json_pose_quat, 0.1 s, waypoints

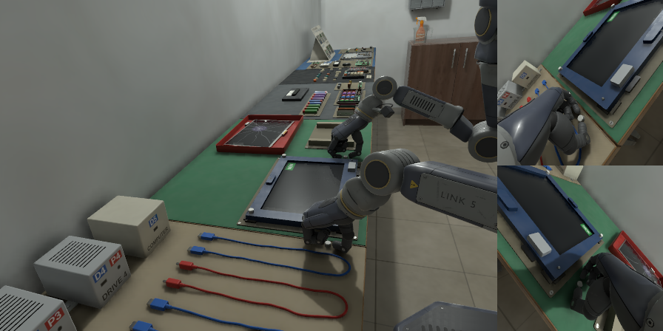R 429 -212 -4, 0 0 -100, 94 34 0, 10, tips 18 29 107, 18 65 108, 7 43 74, -10 40 66, -22 40 59. L 427 219 -4, 0 0 -100, -94 34 0, 10, tips 18 -29 106, 18 -64 108, 6 -43 74, -10 -40 66, -21 -39 59. Base. Camera 357 760 444, 34 -84 -42, -94 -33 -10
{"right": {"position": [0.429, -0.212, -0.004], "rotation": [0.001, 0.574, 0.819, 0.000], "gripper": 0.010, "thumb": [0.018, 0.029, 0.107], "index": [0.018, 0.065, 0.108], "middle": [0.007, 0.043, 0.074], "ring": [-0.010, 0.040, 0.066], "little": [-0.022, 0.040, 0.059]}, "left": {"position": [0.427, 0.219, -0.004], "rotation": [0.001, 0.573, -0.820, 0.002], "gripper": 0.010, "thumb": [0.018, -0.029, 0.106], "index": [0.018, -0.064, 0.108], "middle": [0.006, -0.043, 0.074], "ring": [-0.010, -0.040, 0.066], "little": [-0.021, -0.039, 0.059]}, "base": [0.000, 0.000, 0.000]}

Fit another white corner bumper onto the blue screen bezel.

{"right": {"position": [0.429, -0.213, -0.009], "rotation": [0.000, 0.576, 0.818, -0.001], "gripper": 0.011, "index": [0.018, 0.065, 0.109], "little": [-0.021, 0.039, 0.057]}, "left": {"position": [0.427, 0.219, -0.008], "rotation": [0.000, 0.571, -0.821, 0.000], "index": [0.018, -0.065, 0.108], "middle": [0.006, -0.044, 0.073], "ring": [-0.010, -0.040, 0.065], "little": [-0.021, -0.040, 0.059]}}
